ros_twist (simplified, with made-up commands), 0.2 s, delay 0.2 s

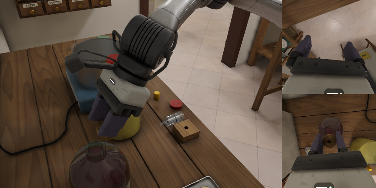R 713 -478 236, 52 -18 -83, -34 -94 0, 38. L 520 -3 348, 0 -4 -100, -79 -61 3, 94. Camera 918 -219 555, -61 -50 -61, -63 78 0

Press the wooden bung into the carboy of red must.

right_twist: {linear: {x: 0.058, y: -0.018, z: -0.026}, angular: {x: -0.04, y: 0.01, z: 0.00}}
right_gripper: {position: 0.026}
left_twist: {linear: {x: 0.000, y: 0.000, z: 0.000}, angular: {x: 0.00, y: 0.00, z: 0.00}}
left_gripper: {position: 0.094}
